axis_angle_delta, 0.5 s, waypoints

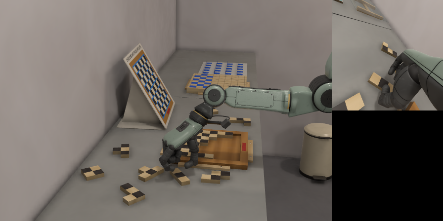R 508 378 33, 2 3 -100, 42 91 3, 20, tips 22 29 129, 23 83 130, 8 53 89, -13 48 79. Base. Camera -225 1291 660, 61 -71 -34, -76 -65 0

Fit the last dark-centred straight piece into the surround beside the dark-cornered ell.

position: 0.0 -0.2 -2.2; gripper: 1.7; thumb: 0.0 0.2 -0.1; index: 0.0 -0.2 0.0; middle: 0.0 0.0 0.0; ring: 0.0 0.0 0.0
base: 0.0 0.0 0.0
